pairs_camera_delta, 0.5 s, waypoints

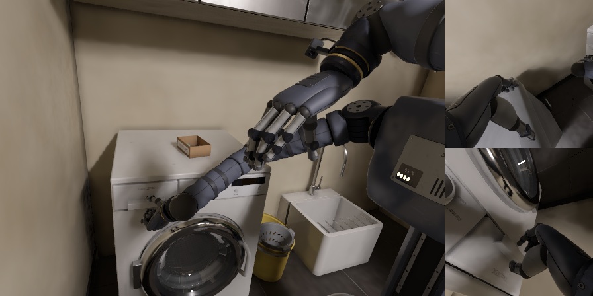R -245 194 793, -73 -30 62, -10 94 33, 23, tips 15 21 124, 15 73 126, 6 44 74, -10 40 66, -22 39 60. L 98 12 375, -9 94 34, 94 -3 35, 96, tips 15 12 123, 21 -106 124, 4 -106 125, -13 -107 122, -28 -104 102. Camera 1230, 9 -94 -34

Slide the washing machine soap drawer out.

R: position x=-10 y=-4 z=+9 rotation rx=-0.1 ry=-0.1 rz=-0.1 grip=-13 thumb thumb_x=+0 thumb_y=+7 thumb_z=+1 index index_x=+0 index_y=-11 index_z=+0 middle middle_x=+0 middle_y=+0 middle_z=+0 ring ring_x=+0 ring_y=+0 ring_z=-1 little little_x=+0 little_y=+0 little_z=+0 | L: position x=+0 y=+0 z=+0
